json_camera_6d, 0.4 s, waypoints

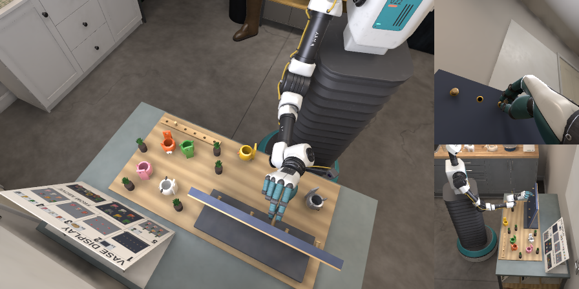R 148 178 632, -40 89 -20, -36 -36 -86, 0, tips 15 42 124, 24 57 126, 6 54 125, -10 42 56, -22 42 51. Base. Camera 914, -1 -50 -86
{"arm": {"position": [0.148, 0.178, 0.632], "rotation": [0.842, 0.274, -0.466, -0.361, -0.356, -0.862], "gripper": 0.000, "thumb": [0.015, 0.042, 0.124], "index": [0.024, 0.057, 0.126], "middle": [0.006, 0.054, 0.125], "ring": [-0.010, 0.042, 0.056], "little": [-0.022, 0.042, 0.051]}, "base": [0.000, 0.000, 0.000]}

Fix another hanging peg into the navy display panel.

{"arm": {"position": [0.143, 0.186, 0.630], "rotation": [0.842, 0.274, -0.465, -0.361, -0.356, -0.862], "gripper": 0.000, "thumb": [0.016, 0.051, 0.121], "index": [0.023, 0.052, 0.124], "middle": [0.006, 0.052, 0.124], "ring": [-0.011, 0.042, 0.056], "little": [-0.021, 0.041, 0.052]}, "base": [0.000, 0.000, 0.000]}
